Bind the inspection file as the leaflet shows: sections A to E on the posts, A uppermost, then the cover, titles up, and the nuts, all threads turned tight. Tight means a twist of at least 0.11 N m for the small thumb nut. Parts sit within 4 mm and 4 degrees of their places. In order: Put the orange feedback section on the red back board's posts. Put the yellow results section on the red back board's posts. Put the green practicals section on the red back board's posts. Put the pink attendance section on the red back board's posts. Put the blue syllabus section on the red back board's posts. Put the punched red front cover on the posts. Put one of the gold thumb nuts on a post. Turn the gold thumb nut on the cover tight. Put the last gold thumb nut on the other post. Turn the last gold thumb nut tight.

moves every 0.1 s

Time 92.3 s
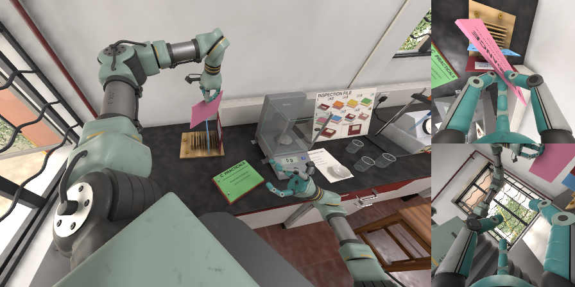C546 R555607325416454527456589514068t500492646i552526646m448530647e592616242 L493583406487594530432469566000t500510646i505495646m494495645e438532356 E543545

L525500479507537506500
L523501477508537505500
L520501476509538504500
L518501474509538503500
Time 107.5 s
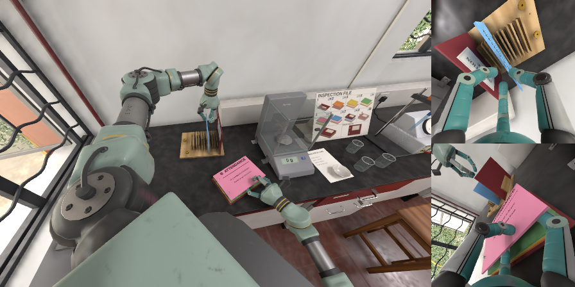C546 R543647344446510584514599497058t500515630i537530647m462530647e585630225 L490613412490599511401491490024t500520646i517490647m483490647e443549359 E543545

hold
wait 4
R500497499
hold
hold
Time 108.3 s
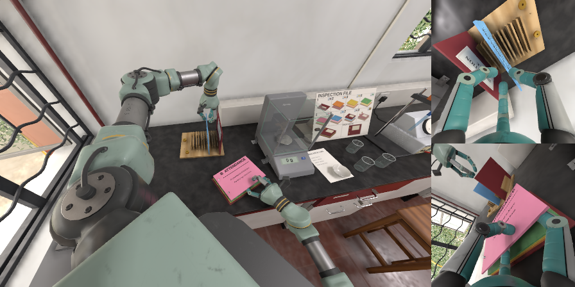C546 R543647344446510584514599497058t500515630i537530647m462530647e585629226 L490613412490599511401491490024t500520646i517490647m483490647e442549359 E543545

hold
Rt500495505i510506500m490506500
Rt500477517i515509499m485509499
Ri517505499m483506499
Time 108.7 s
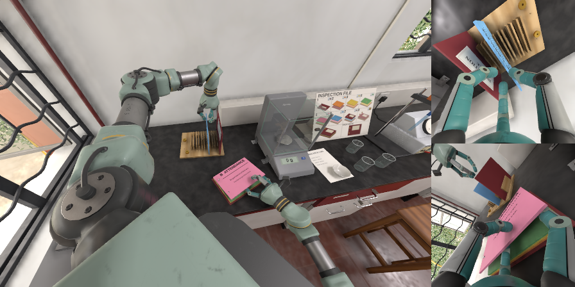C546 R543647344446510584514599497065t500504640i546536647m453535647e585629226 L490613412490599511401491490024t500520646i517490647m483490647e442549359 E543545

Rt500475516i519503498m483504498
Rt500481509i517499498m497499500
Rt500490505i510497499m504498500
Ri497494501m507497501
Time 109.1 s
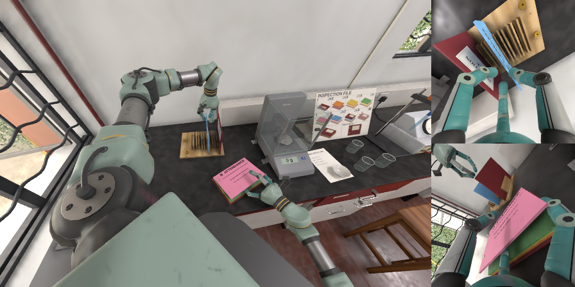C546 R543647344446510584514599497086t500482652i562536645m447535646e585629226 L490613412490599511401491490024t500520646i517490647m483490647e442549359 E543545

Rt500501500i489493502m505498501
hold
Rm503499500
Rm502499500
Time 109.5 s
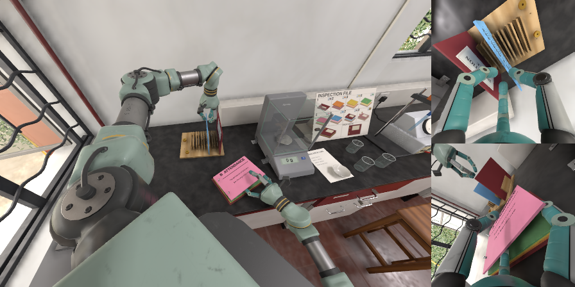C546 R543647344446510584514599497075t500484652i553530647m451534647e585630226 L490613412490599511401491490024t500520646i517490647m483490647e442549359 E543545

Rm501500500
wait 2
R501498496 L500503499
R502498494 L499509499500499500500
R505498490 L499517499
R507498488 L498521499
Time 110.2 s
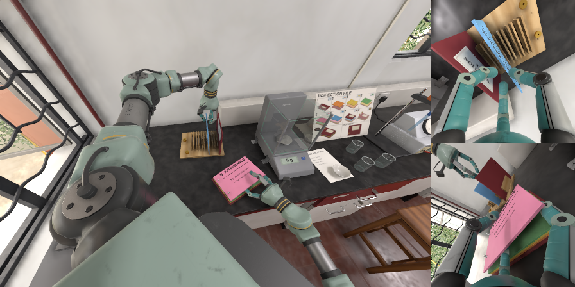C546 R544647343446510584514599497075t500484652i552530647m451534647e586630224 L490616412490599511401491489024t500520646i517490647m483490647e442550360 E543545

R510498485 L498523499
R510498484 L498521500
R510499483 L498517500
R510499483 L498512499
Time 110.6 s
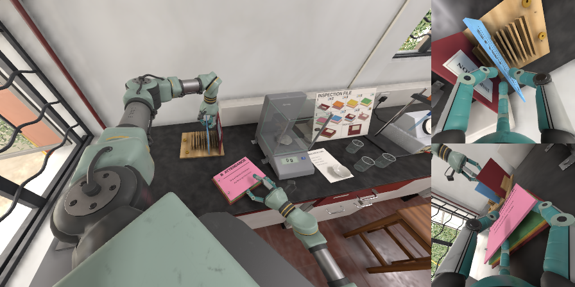C546 R547647339446510584514599497075t500484652i552530647m451534647e588630220 L489623413490599511401491489024t500520646i517490647m483490647e443554360 E543545

R510498484 L499506499
R510498485
R507498488
R505499490t500504498i499499500m499498500
